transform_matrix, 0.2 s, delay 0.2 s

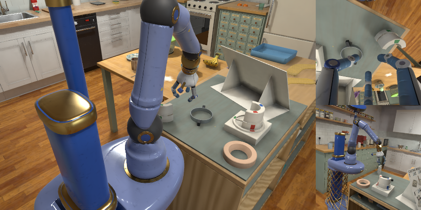R 422 130 176, 19 23 -95, 14 96 26, 50, tips 0 -33 147, 29 17 147, -29 16 147. Base. Camera -309 -431 716, 59 60 -55, 71 -71 -1
matrix: -0.971 0.140 0.194 0.422 0.184 0.956 0.228 0.130 -0.154 0.258 -0.954 0.176; gripper: 0.050; thumb: 0.000 -0.033 0.147; index: 0.029 0.017 0.147; middle: -0.029 0.016 0.147
base: 0.000 0.000 0.000

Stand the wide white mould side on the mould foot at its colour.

matrix: -0.972 0.138 0.188 0.363 0.181 0.955 0.236 0.215 -0.147 0.263 -0.953 0.160; index: 0.030 0.017 0.146
